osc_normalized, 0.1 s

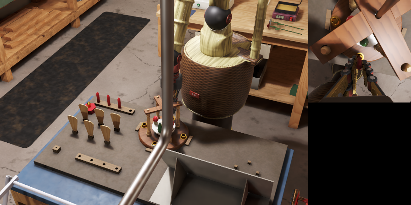R 438 38 110, -1 0 -100, 52 -86 0, 11. Base. Camera 1538 907 1245, -59 -52 -62, -65 76 -3

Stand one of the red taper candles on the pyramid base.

[0.002, -0.001, -0.019, 0.000, 0.000, 0.000, 1.00, 0.000, 0.000, 0.000]
